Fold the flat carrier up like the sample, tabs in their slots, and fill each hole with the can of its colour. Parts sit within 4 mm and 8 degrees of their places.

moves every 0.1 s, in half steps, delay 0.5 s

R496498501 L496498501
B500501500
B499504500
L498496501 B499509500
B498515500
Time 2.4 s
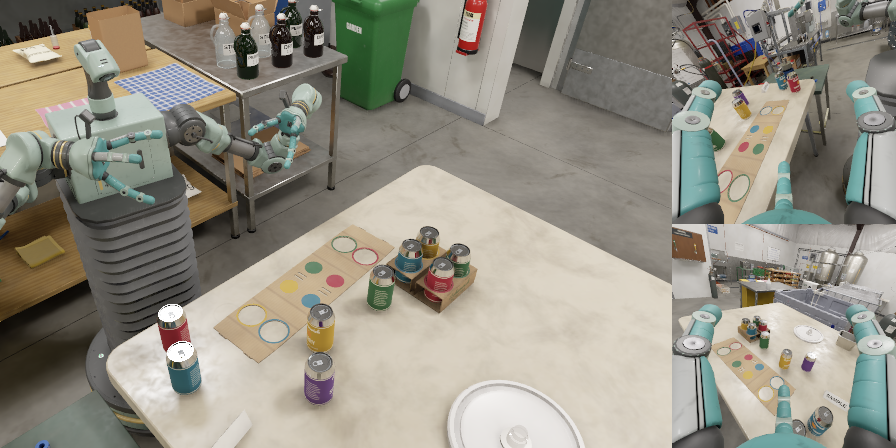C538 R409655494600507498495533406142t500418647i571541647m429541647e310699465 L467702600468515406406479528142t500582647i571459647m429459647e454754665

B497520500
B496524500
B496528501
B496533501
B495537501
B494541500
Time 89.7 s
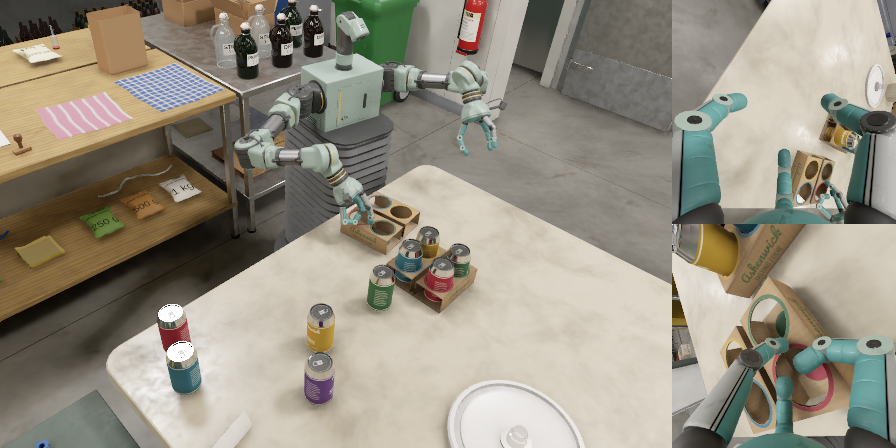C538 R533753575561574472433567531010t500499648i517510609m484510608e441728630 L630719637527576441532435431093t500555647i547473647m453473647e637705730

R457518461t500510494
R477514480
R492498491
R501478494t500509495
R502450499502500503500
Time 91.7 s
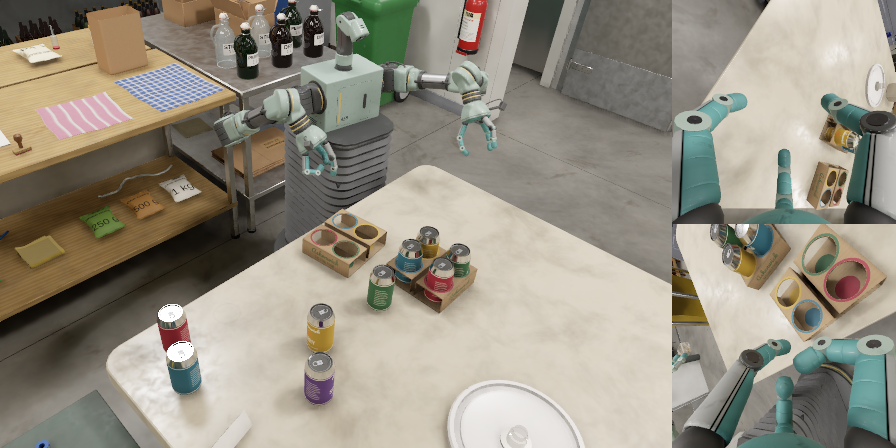C538 R507715595558576472431564532010t500501647i517510608m484510608e424713640 L630719637527576441532435431093t500555647i547473647m453473647e638705730

hold
R501496504
hold
R502496503
R504494507 L503496508
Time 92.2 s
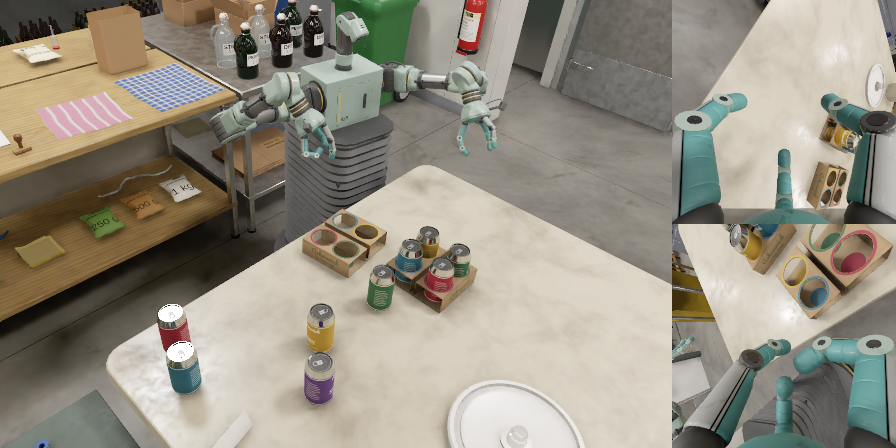C538 R506712603558577474430564533010t500501647i517510608m484510608e424712641 L630719637527576441532435431093t500555647i547473647m453473647e638705730

hold
hold
hold
hold
hold
B500498500
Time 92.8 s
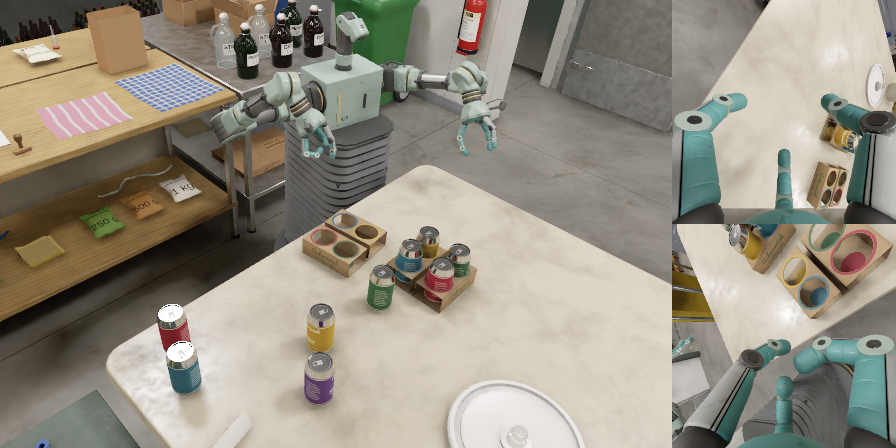C538 R507711603558577474430563533010t500501647i517510608m484510608e424711641 L630719637527576441532435431093t500555647i547473647m453473647e638705731

B501494501
B502488501
B503483502
B503478502
L497498499 B504474503
B504469503
B505465504
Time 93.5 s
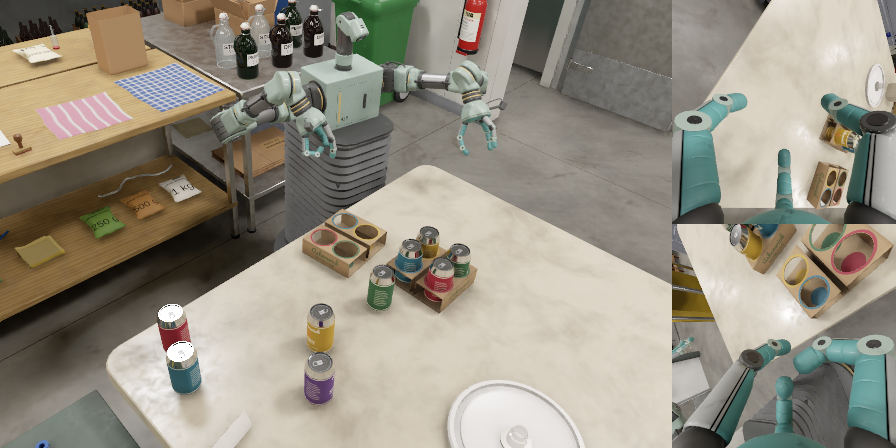C538 R507711603558577473430563533010t500501647i517510608m484510608e424711640 L630719637527576441533435431093t500555647i547473647m453473647e637705730

B505461504
B507456505
B507452505
B508448506
B508445506
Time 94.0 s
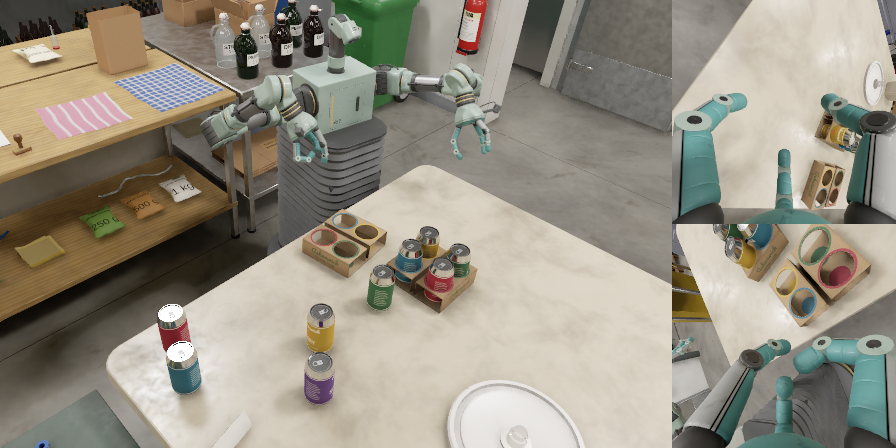C538 R500711595558577474430563532010t500501647i517510608m484510608e416711631 L623719630528576441533435431093t500555647i547473647m453473647e629705723

B509442506
B509439506
B509436507
B510433507
B510431508
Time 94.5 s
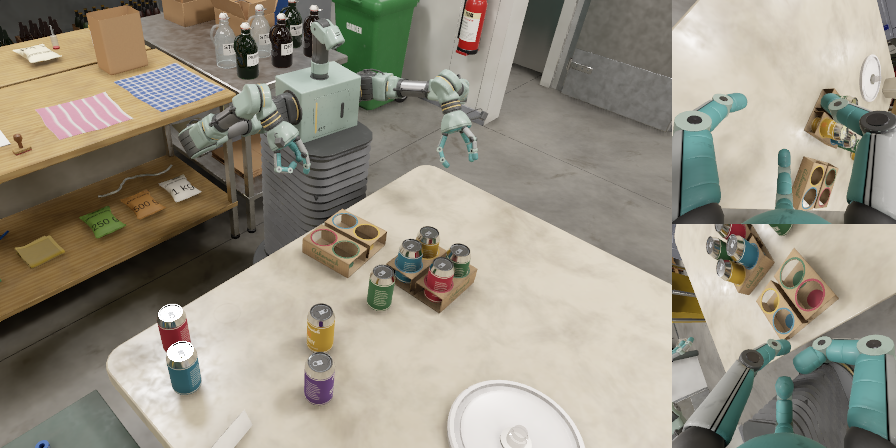C538 R485711577558577475429563531010t500501647i517510608m484510608e399711609 L607719614529576442534435432093t500555647i547473647m453473647e610705706

B511429507
B511427508
B511426508
B511425508
B511424508
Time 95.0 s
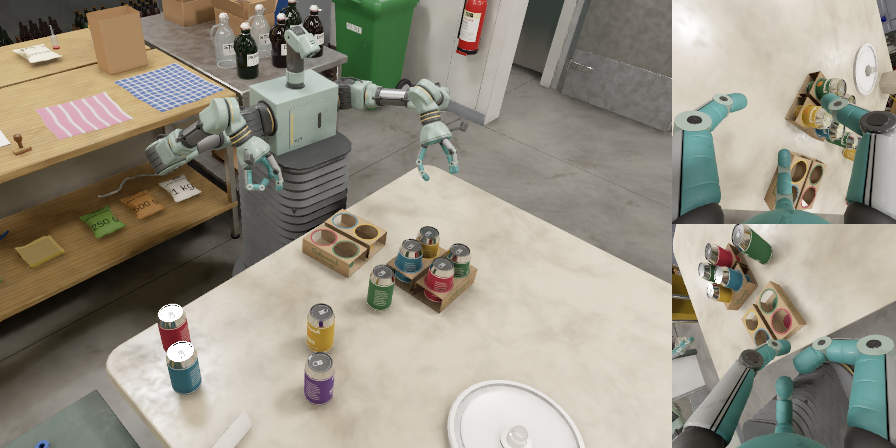C538 R468711556559577476428563529010t500501647i517510608m484510608e384711589 L590719596530576443536435433093t500555647i547473647m453473647e593705690

B511424508
B511424509
B512425508
B512425508
B511426508
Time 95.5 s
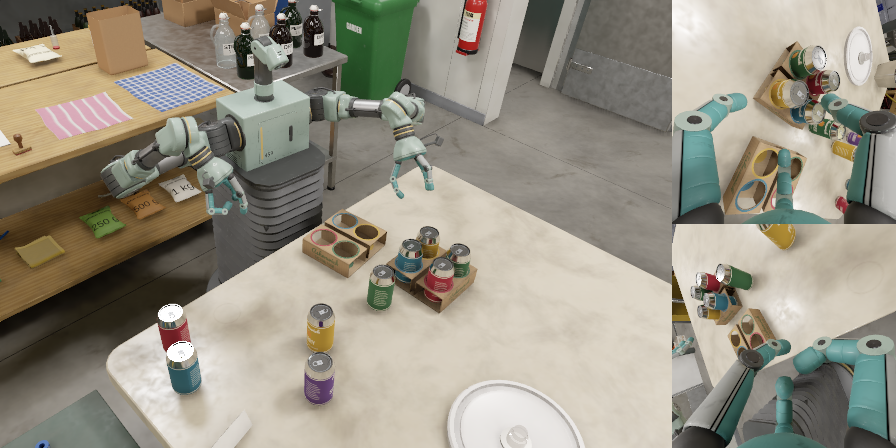C538 R448711529560577478428563527010t500501647i517510608m484510608e363711560 L568719572532576444538435434093t500555647i547473647m453473647e569705666

B511427508
B510429507
B510431507
B510434507
B510436507
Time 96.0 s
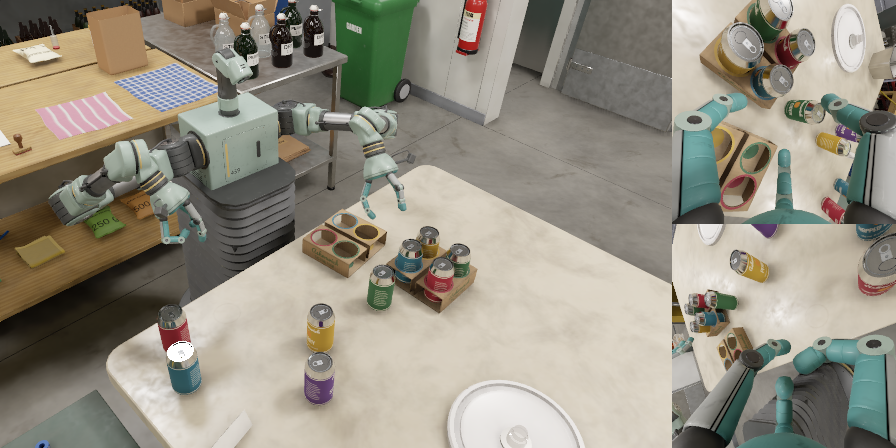C538 R427711500560577480427564525010t500501647i517510608m484510608e341711528 L547719547533576444539435435093t500555647i547473647m453473647e545705641

B509439507
B508442507
B508445506
B508449505
B507453505
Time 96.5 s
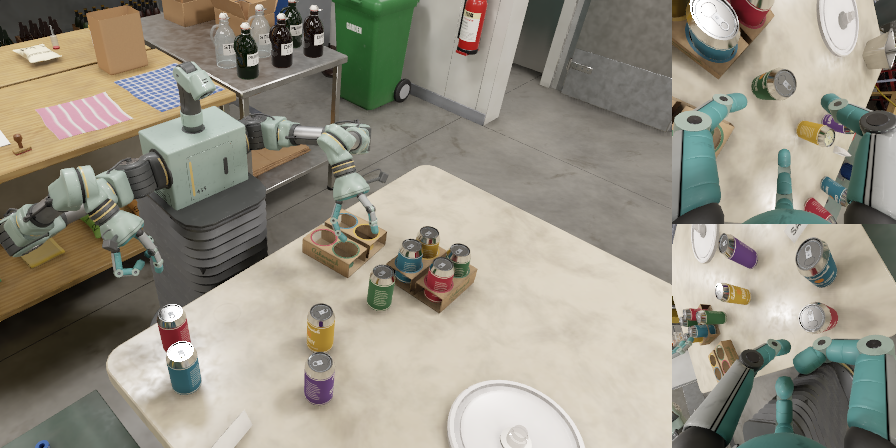C538 R407711470561577481426564523010t500501647i517510608m484510608e319711493 L525719520535576445541435436093t500555647i547473647m453473647e519705612

B506457505
B506460504
B505465504
B504470503
B504475503
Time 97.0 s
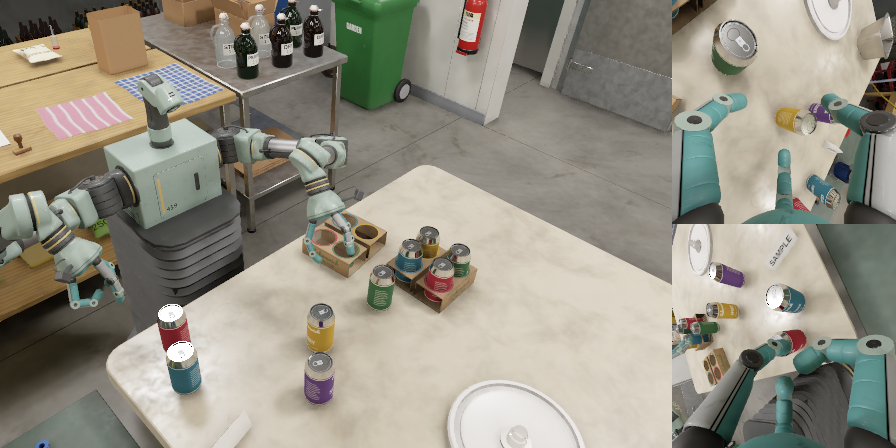C538 R393711448561577483426564522010t500501647i517510608m484510608e305711470 L510719501536576446543435437093t500555647i547473647m453473647e502705593

B503479502
B502484502
B501489501
B501494501
hold
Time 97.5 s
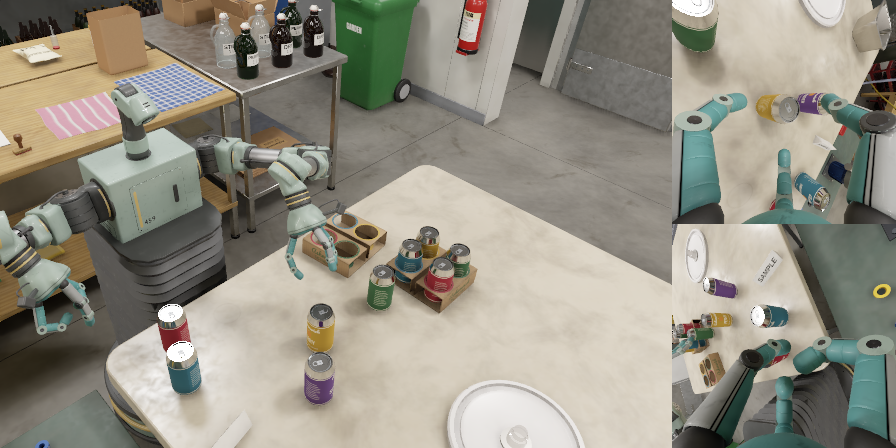C538 R384711434561577484426564521010t500501647i517510608m484510608e297711456 L501719488537576447543435437093t500555647i547473647m453473647e492705581

hold
hold
hold
hold
L498518494e499508496
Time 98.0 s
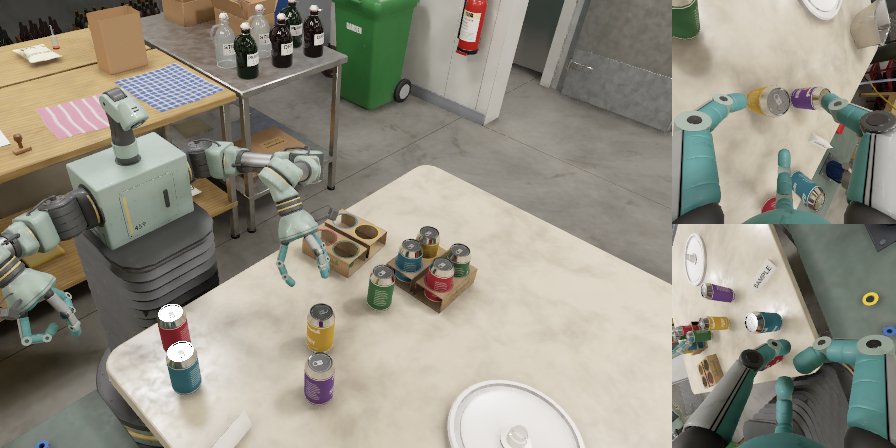C538 R382711429561577484425564520010t500501647i517510608m484510608e294711451 L497719483537576447544435438093t500555647i547473647m453473647e489705577

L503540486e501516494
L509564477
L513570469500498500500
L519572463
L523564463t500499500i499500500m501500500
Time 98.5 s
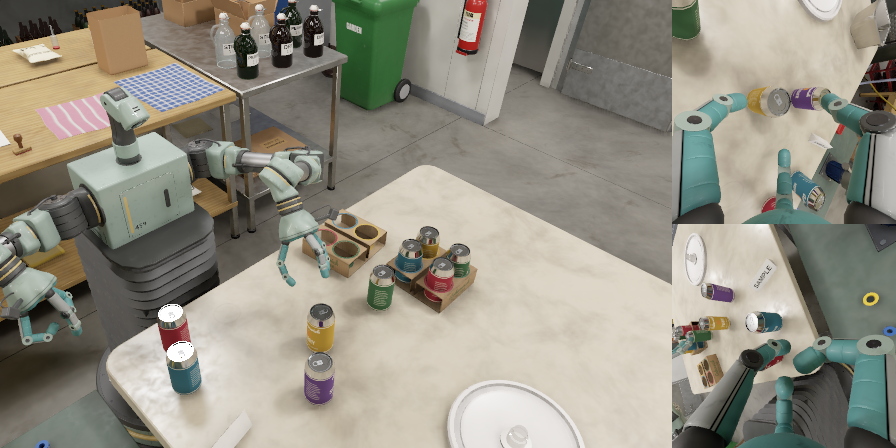C538 R382711429561577484425563520010t500501647i517510608m484510608e294711451 L498719484537576447544435438093t500555647i547473647m453473647e489705577

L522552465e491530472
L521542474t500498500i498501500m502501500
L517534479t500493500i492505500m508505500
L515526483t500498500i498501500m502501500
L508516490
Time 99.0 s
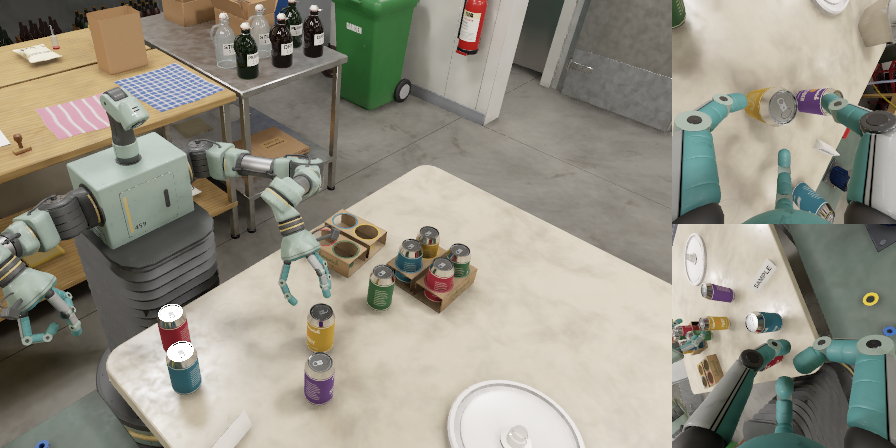C538 R382711429561577484425563520010t500501647i517510608m484510608e294711451 L500732478537576447544435438093t500555647i547473647m453473647e489711574

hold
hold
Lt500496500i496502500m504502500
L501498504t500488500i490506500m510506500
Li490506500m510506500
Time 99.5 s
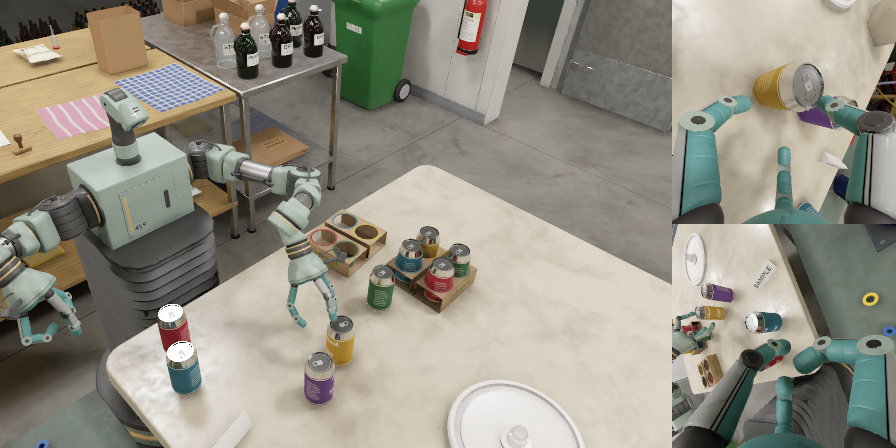C538 R382711429561577484425563520010t500501647i517510608m484510608e294711451 L505742471538576447544435438083t500550647i543475647m457475647e487717569

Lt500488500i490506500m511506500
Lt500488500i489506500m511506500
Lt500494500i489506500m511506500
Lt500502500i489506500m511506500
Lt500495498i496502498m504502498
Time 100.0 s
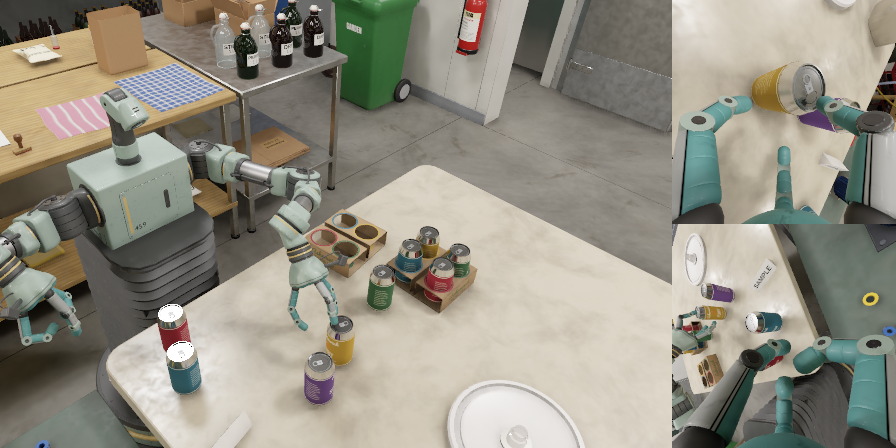C538 R382711429561577484425564520010t500501647i517510608m484510608e294711451 L505743470538576447544435438078t500547647i541477647m459477647e488717569

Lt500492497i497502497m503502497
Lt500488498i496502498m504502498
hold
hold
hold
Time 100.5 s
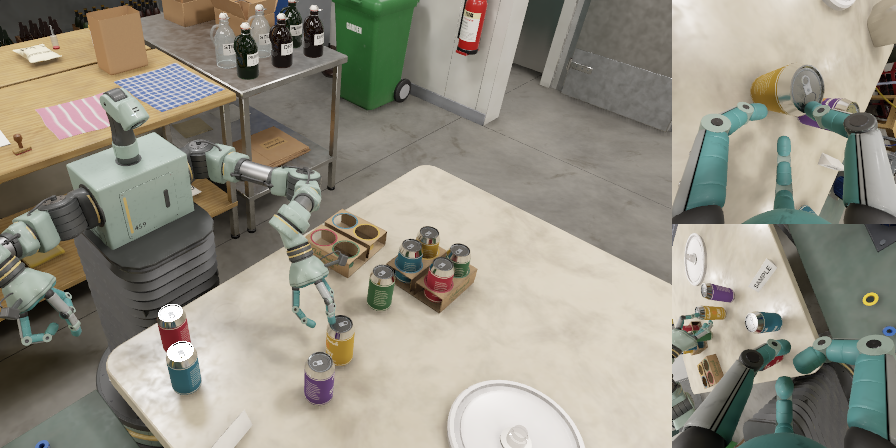C538 R382711429561577484425564520010t500501647i517510608m484510608e294711451 L505742470538576447544435438046t500536647i525486647m476486647e488717570

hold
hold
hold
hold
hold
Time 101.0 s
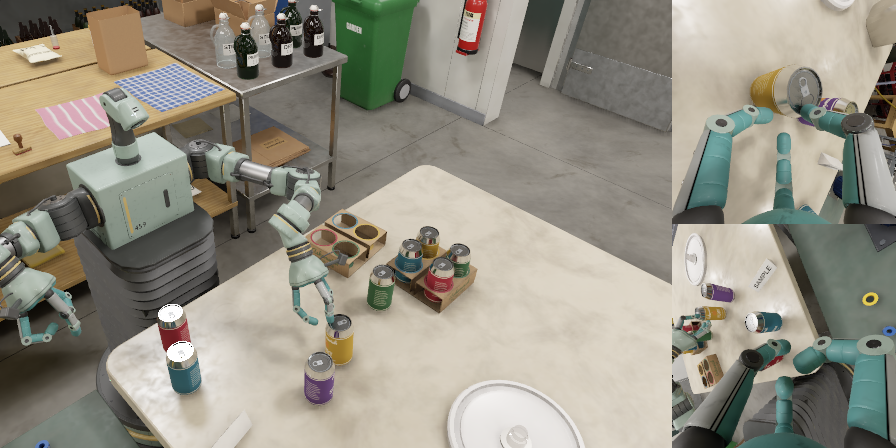C538 R382711429561577484425564520010t500501647i517510608m484510608e294711451 L505742470538576447544435438033t500530646i519489645m481489645e488717570

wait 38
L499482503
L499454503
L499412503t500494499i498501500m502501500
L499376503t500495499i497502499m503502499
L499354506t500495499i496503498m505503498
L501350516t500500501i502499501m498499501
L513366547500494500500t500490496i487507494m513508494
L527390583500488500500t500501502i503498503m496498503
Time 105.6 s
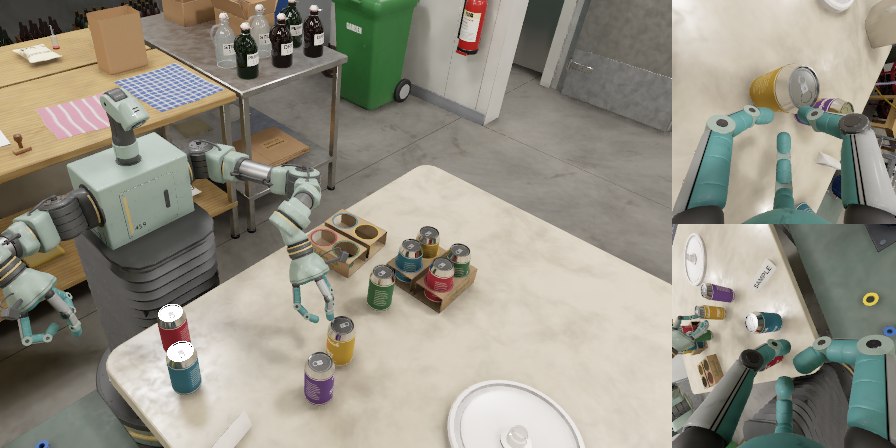C538 R382711429561577484425563520010t500501647i517510608m484510608e294711451 L505738470538576447544435438030t500526645i519489645m481489645e487715569

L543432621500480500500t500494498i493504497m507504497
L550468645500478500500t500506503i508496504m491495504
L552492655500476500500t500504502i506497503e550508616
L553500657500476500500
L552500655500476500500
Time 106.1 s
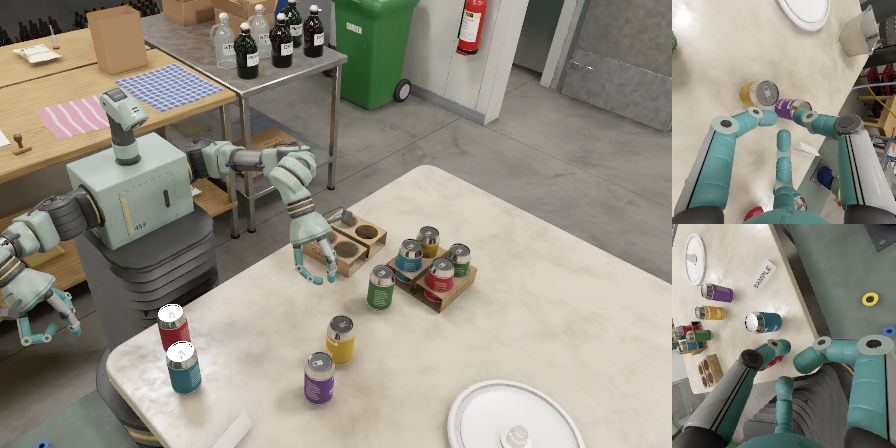C538 R382711429562577484425564520010t500501647i517510608m484510608e294711451 L507707476539576449546435439012t500517643i511493642m489494642e482693570

L552500655500476500500
L551498657501476502500
L551500657501476502500
L552500655501476502500
L554502654500476500500
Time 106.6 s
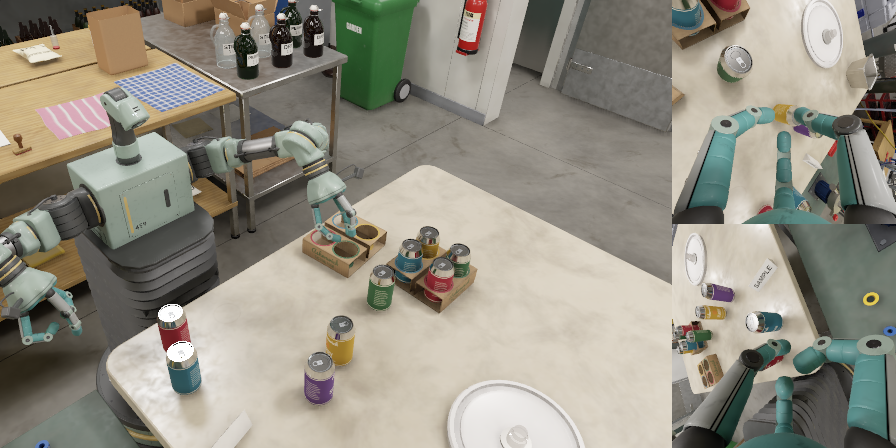C538 R382711429561577484425563520010t500501647i517510608m484510608e294711451 L518703509548576456556435448028t500522647i519489647m481489646e491692597

L552504651500476500500
L547512640502478499500
L537514615503482501500
L527518583501486502500
L515510548
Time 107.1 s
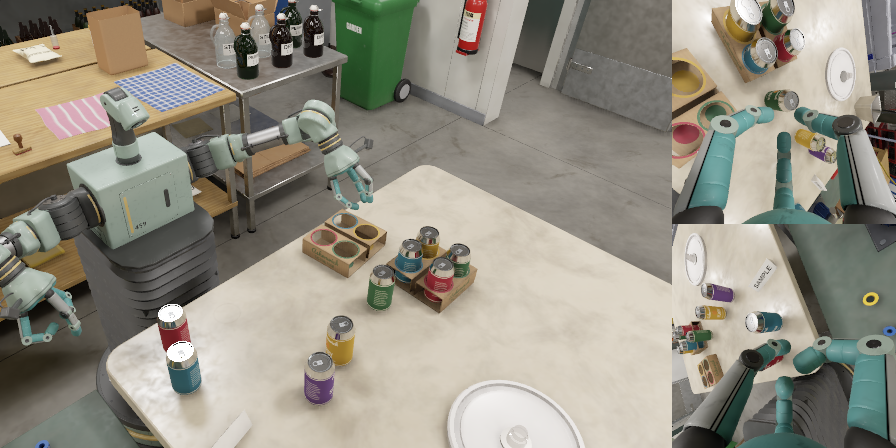C538 R382711429561577484425564520010t500501647i517510608m484510608e294711451 L529703543555576465564435459028t500522647i519489647m481489646e493695624

L506506520500496500500
hold
hold
hold
L497496502
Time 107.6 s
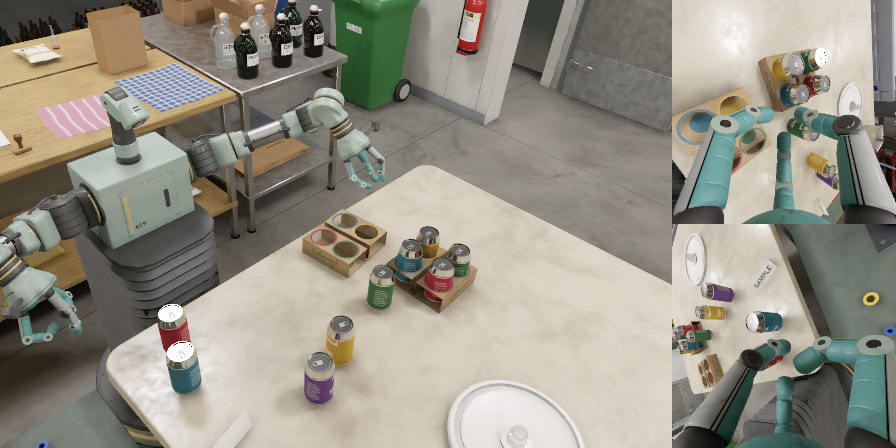C538 R382711429561577484425563520010t500501647i517510608m484510608e294711451 L537706566558576472569435467028t500522647i519489647m480489646e490699639

hold
L498508501501500502500
L501528502504500507500
L501556502504500509500
L501578502
L499586503
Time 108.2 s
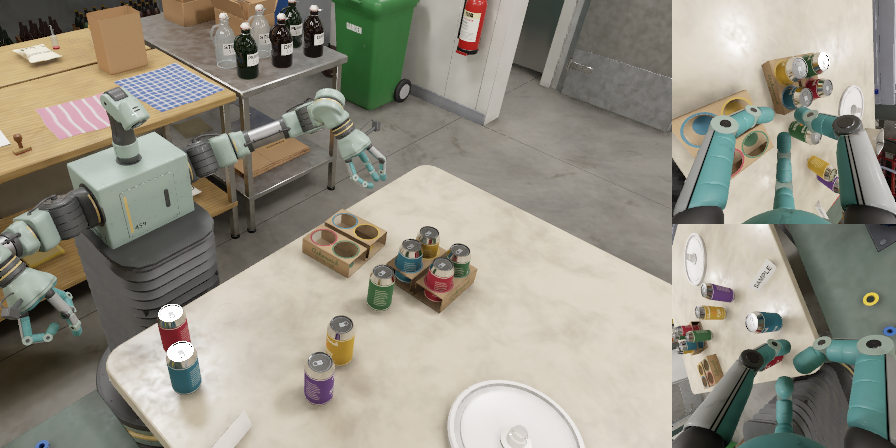C538 R382711429561577484425563520010t500501647i517510608m484510608e294711451 L537707567559576473569435468028t500522647i519489647m480489646e490700641

L499580503
L497566502
L498556501
L498550501
L498554501
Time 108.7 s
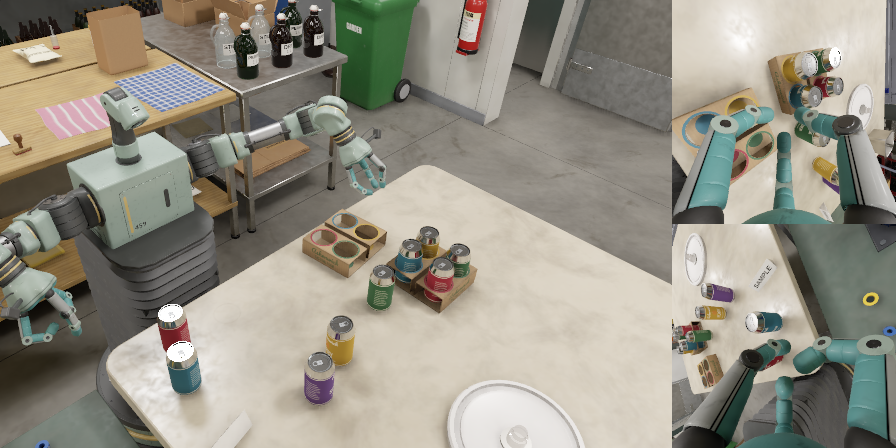C538 R382711429561577484425563520010t500501647i517510608m484510608e294711451 L538715567556579475572439467028t500522647i519489647m480489646e491704641

L498554501
L498552501
L499542503
L498532501
L497518502
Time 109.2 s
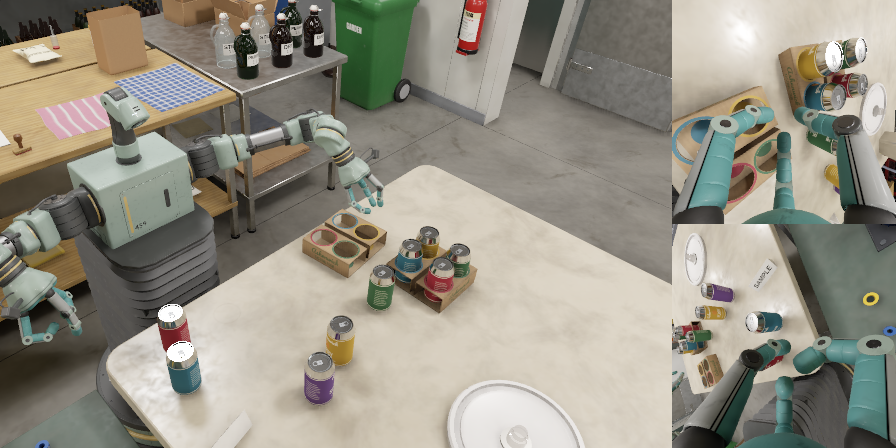C538 R382711429561577484425563520010t500501647i517510608m484510608e294711451 L538731567555579474572439467028t500522647i519489647m480489646e491712645

L498508501
hold
hold
hold
hold
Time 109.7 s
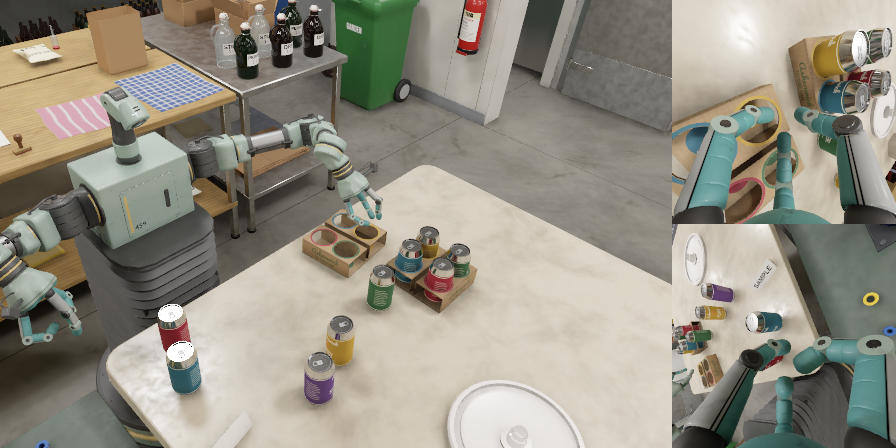C538 R382711429561577484425563520010t500501647i517510608m484510608e294711451 L538742567555579474572439467028t500522647i519489647m480489646e491717648

hold
L498496501
L497496499
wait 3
L487476506t500504500i504498500m497498500
L473452514
L452418523t500507500i507496500m494496500
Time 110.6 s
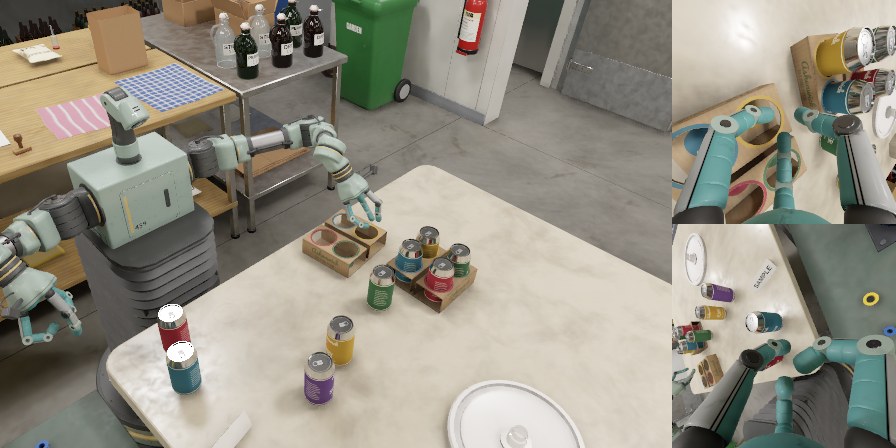C538 R382711429561577484425563520010t500501647i517510608m484510608e294711451 L538743567555579474572439467028t500522647i519489647m480489646e491717648

L438400523t500503500i503498500m497498500
L434398489500506500500t500508500i507496500m493496500
L437410443500512500500t500504500i503498500m496498500
L452436393499520498500t500508500i507496500m492496500
L460458363499522498500t500503500i503498500m497498500
L467478348496524498500t500508500i508495500m493496500
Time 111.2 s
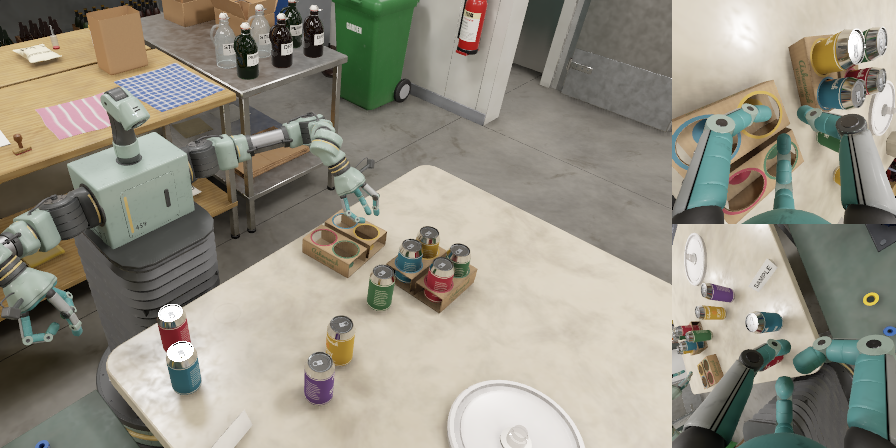C538 R382711429561577484425563520010t500501647i517510608m484510608e294711451 L533734569555579474572439467039t500528647i524486647m476486646e490713649

L468486345496524498500t500503500i503498500m497498500
L471494346495524496500t500509500i508495500m492495500
L468498345495526496500t500503500i503498500m497498500
L468506345494526494500t500509500i508495500m491495500
L468512345494526494500t500503500i503498500m497498500
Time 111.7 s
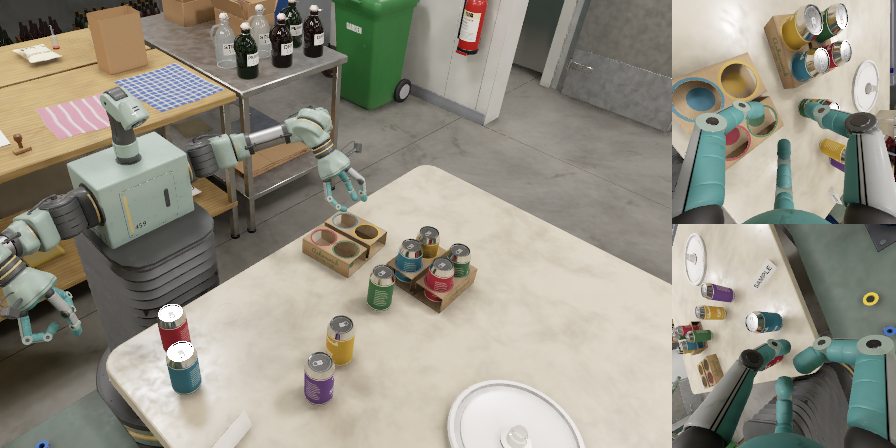C538 R382711429561577484425563520010t500501647i517510608m484510608e294711451 L521719551553579468567438459056t500536647i531482647m469482646e494703630

L472522348494524494500t500509500i509495500m491495500
L471528350494524494500t500503500i503498500m497498500
L472532355494522494500t500507500i506497500m494497500
L473532364494522492500t500504500
L478528389496518493500
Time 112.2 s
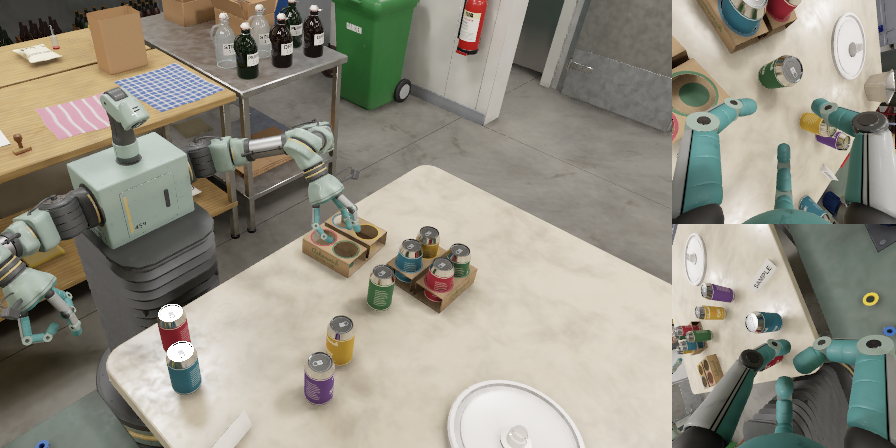C538 R382711429561577484425563520010t500501647i517510608m484510608e294711451 L515718516547576456557435449076t500546647i539477647m460477647e495702603

L484520419495512496500
L491510458496506498500
hold
hold
L501498504
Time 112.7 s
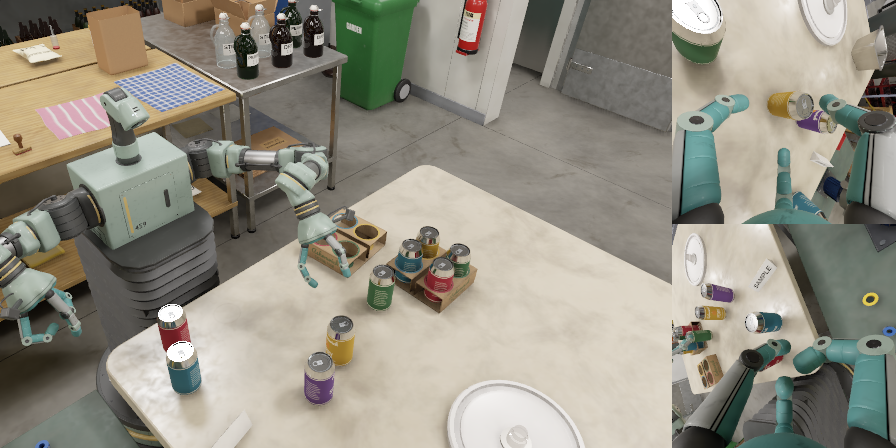C538 R382711429561577484425563520010t500501647i517510608m484510608e294711451 L509724485542573447546432443091t500554647i546473647m454473647e491706582

hold
hold
hold
hold
R499498503
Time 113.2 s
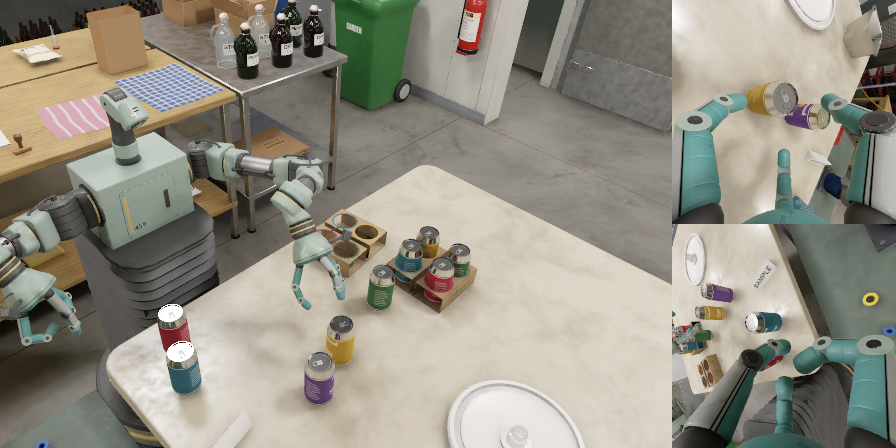C538 R382711429561577484425563520010t500501647i517510608m484510608e294711451 L507727474541571443541430442093t500555647i547473647m453473647e489709574

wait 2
L508514490
L516532474
L526550460
L531554457t500499500i499500500m501501500
L531552460m501500500
L527546465t500498500i498501500m502501500
L521536471t500494500i492505500m509505500
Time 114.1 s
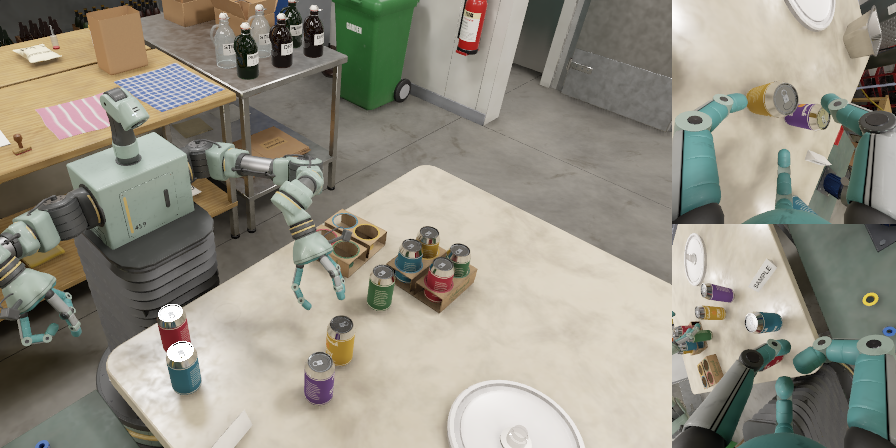C538 R382711429561577484425564520010t500501647i517510608m484510608e294711451 L508729473541571443541430442093t500555647i547473647m453473647e488711573

L517528479t500499500i499501500m501501500
L509516489
hold
L499500503
Lt500496500i496502500m504502500
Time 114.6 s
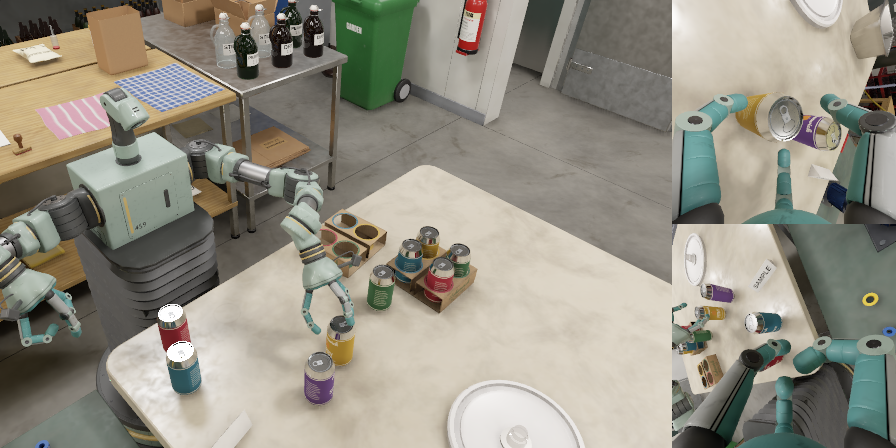C538 R382712429561577484425563520010t500501647i517510608m484510608e294711451 L515740464541572443542430442090t500553647i546473647m454473647e485718565

Lt500489500i490506500m511506500
Lt500489500i490506500
Lt500488500i490506500m510506500
Lt500488500i501499500m500499500
Lt500487500
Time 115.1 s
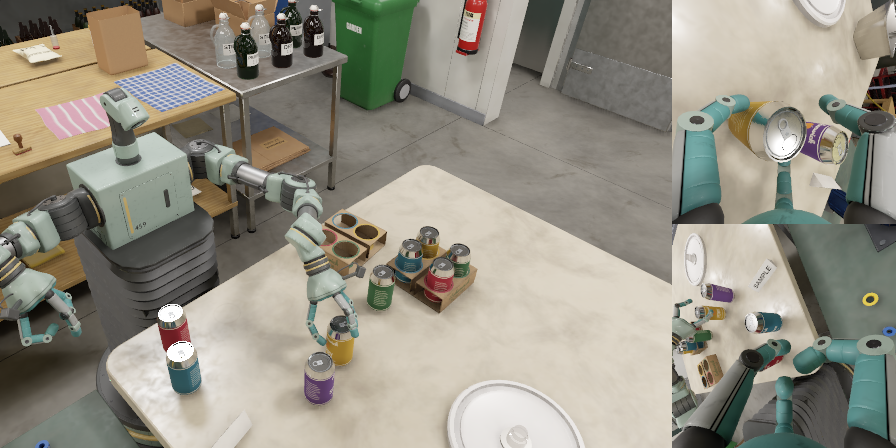C538 R382712429561577484425563520010t500501647i517510608m484510608e294711451 L516743461541571443541430442088t500552647i545474647m455474647e484719563

Lt500487499i501498499
Lt500498499i492504499m507504499
Lt500487494i475514493m525515493
Lt500475487i460522483m539523482
Lt500469482i455524476m545524475
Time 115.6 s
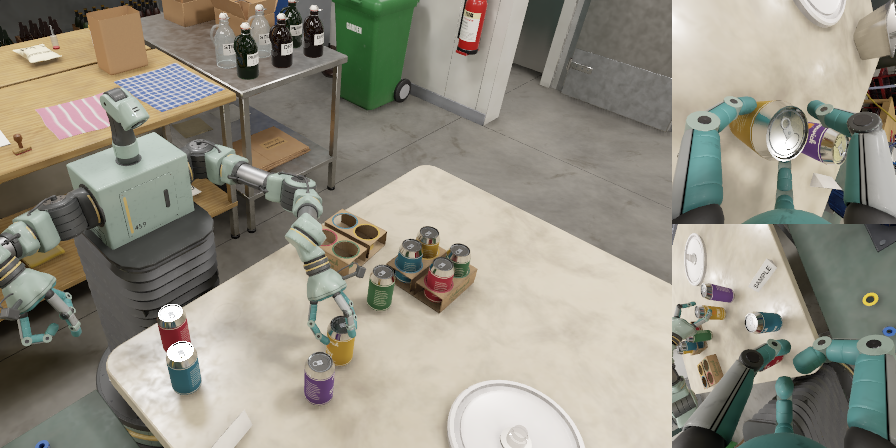C538 R382711429561577484425563520010t500501647i517510608m484510608e294711451 L516744461541571443541430442067t500534647i540478647m461478647e484719563

Lt500470483
Lt500472485
hold
hold
L499476503
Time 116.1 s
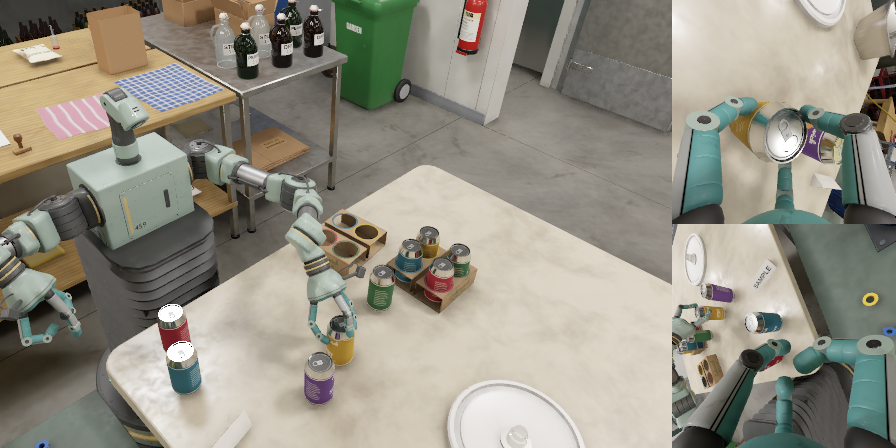C538 R382712429561577484425563520010t500501647i517510608m484510608e294711451 L516744461541571443541430442059t500528646i538480646m463481646e484719563

L501448504
L499402503t500474486i456521476m545523475
L499366506t500481490i455520475m546522474
L497340509
L499338520t500481491i454519476
L508362558500494500500
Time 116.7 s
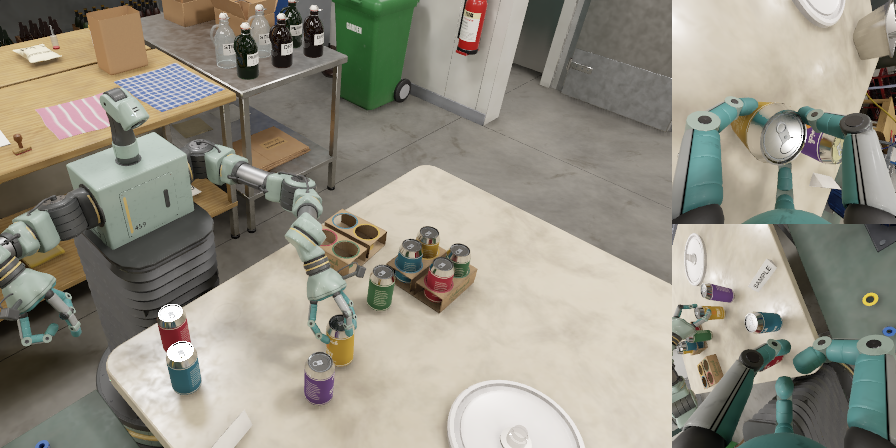C538 R382712429561577484425563520010t500501647i517510608m484510608e294711451 L516743461541572443542430442057t500526644i537481646m463481646e484719563

L517396600500486500500
L529440642500480500500i454518475m547521473
L534470661500476500500
L535492669500476500500e563510632
L532500669500476500500t500482492i453518475m548521473e552514634
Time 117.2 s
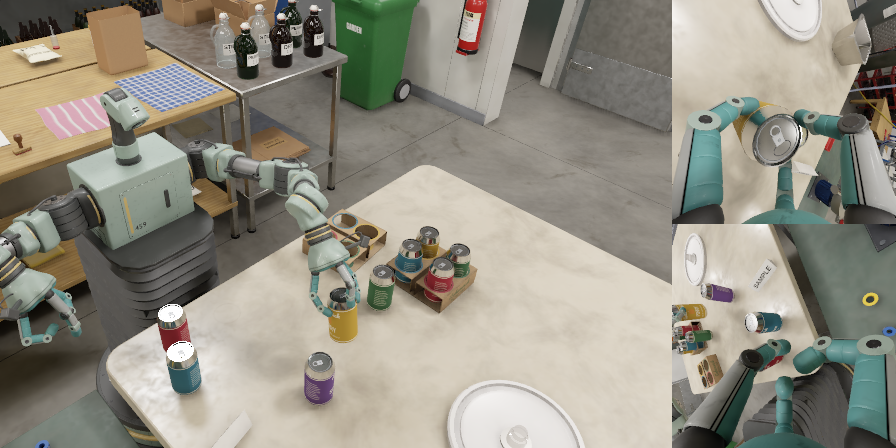C538 R382712429561577484425564520010t500501647i517510608m484510608e294711452 L516717462541571443541430442053t500521642i537482646m463481646e478701560

L530500668500476500500
R498498501 L530500668500476500500
L532498669501476502500t500483491i453518474m548520473
L532498669501476502500
L534500668501476502500
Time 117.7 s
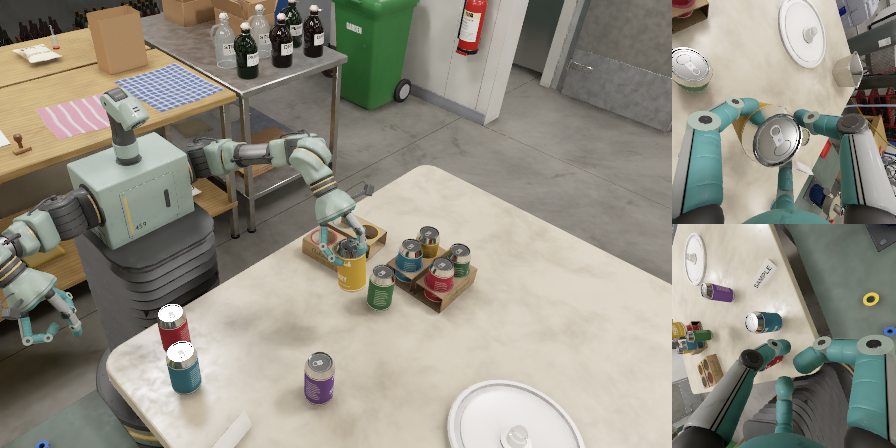C538 R382711429561577484425563520010t500501647i517510608m484510608e294711451 L523703493549571450550430449053t500521643i537481646m463481646e490694588

L531500667500476500500t500484492m548519473
L531504663500476500500
L528508652501478502500
L523514622501482502500t500485493i452518473
L516516591501488502500
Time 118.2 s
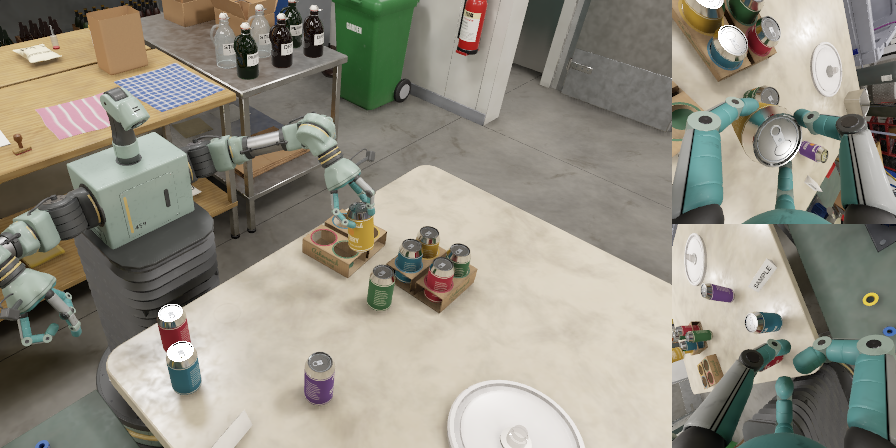C538 R382711429561577484425564520010t500501647i517510608m484510608e294711451 L530704530558571459558430459053t500521643i536481646m463481646e494696618

L508510550502492499500
Lt500486494m548518474
Li452517473
Lm548517474
Lt500486494
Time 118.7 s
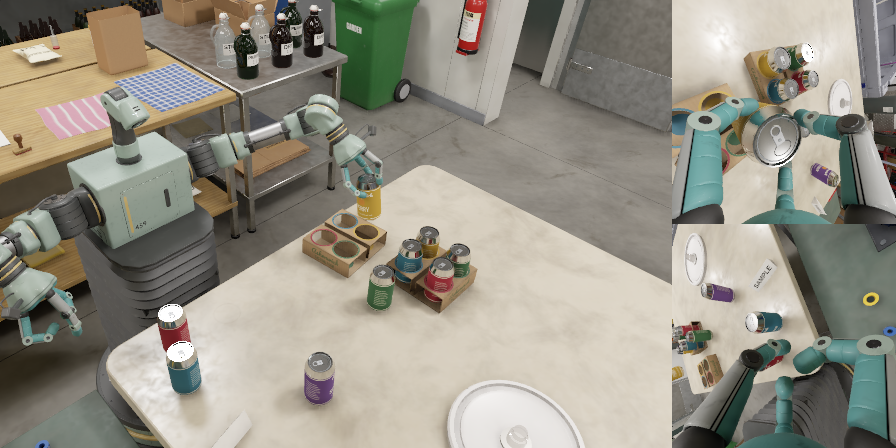C538 R382711429561577484425563520010t500501647i517510608m484510608e294711451 L536706563563571469564430469053t500521643i536481646m463481646e490702641

L497498502499500503500t500487494
L501508502503500508500
L506524501507500514500i452516473
L504552499507500514500t499488494m548516474
L503576501t499488495
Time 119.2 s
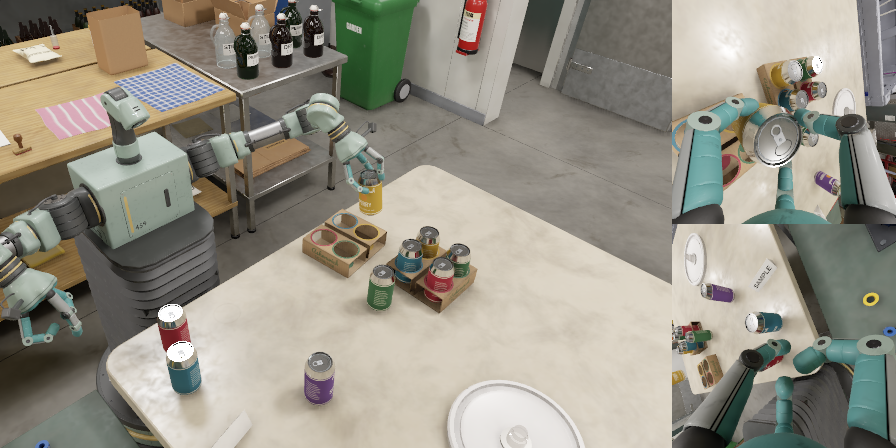C538 R382712429561577484425563520010t500501647i517510608m484510608e294711451 L537708567564571471565430470053t500521644i536481646m463481646e490703643

L498586501502500503500i452516474
L498580504t499489495
L497566502t499489495i452515474
L497554502m549515474
L498552501
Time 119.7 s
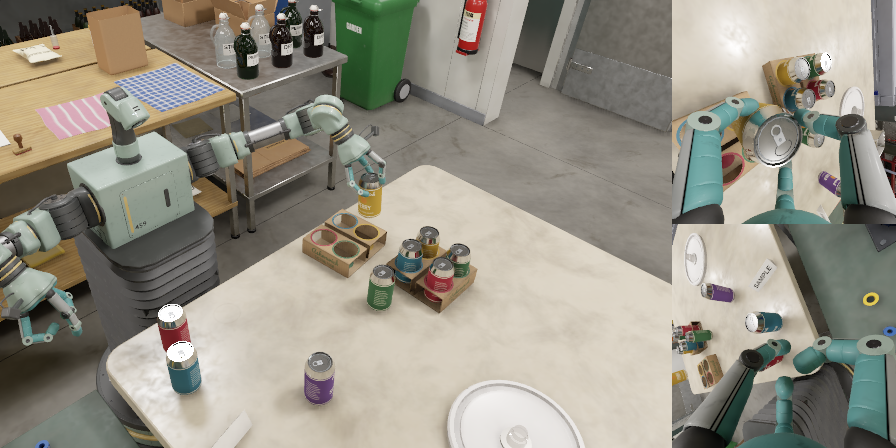C538 R382711429561577484425563520010t500501647i517510608m484510608e294711451 L538714567559577474569436468053t500521644i536481646m463481646e491705642

L498554501t499490496
L497554502t499490496
L497548502i452514474
L497536502t499491496
L497526502
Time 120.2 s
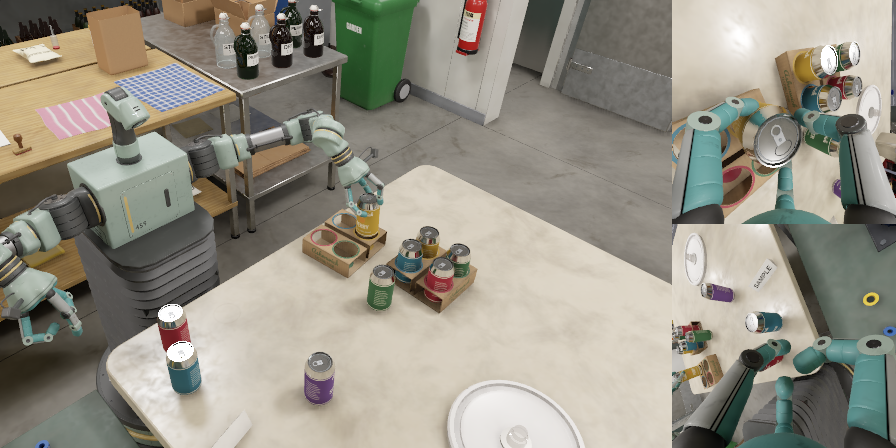C538 R382711429561577484425563520010t500501647i517510608m484510608e294711451 L538730567558577474570436468053t500521644i536481646m463481646e491712646

L497512502t499491497
Lt499491496m550514473
Lt499490496
Lt499490496
Lt499490496m549512474
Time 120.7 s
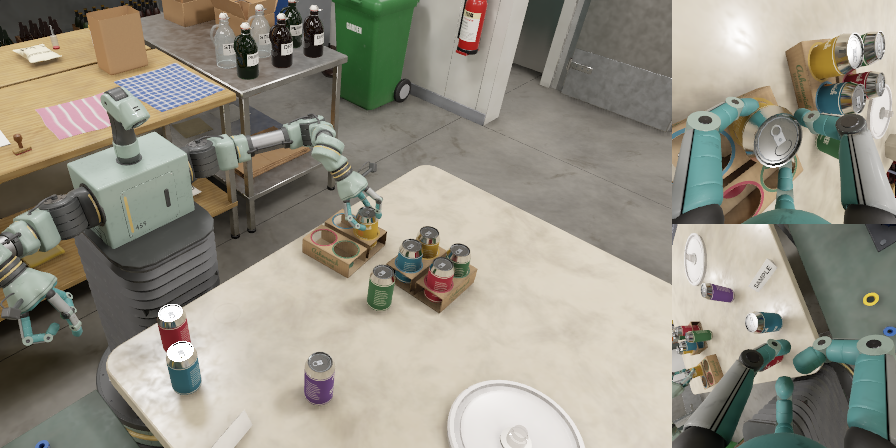C538 R382711429561577484425563520010t500501647i517510608m484510608e294711451 L538742567558577474570436468053t500522644i536481646m463481646e491717648

L499496503500500500500t499490496
Lt499490496
Lt499490496m550512473
Lt499490496
Lt499491496
Lt499491497
Lt499491497
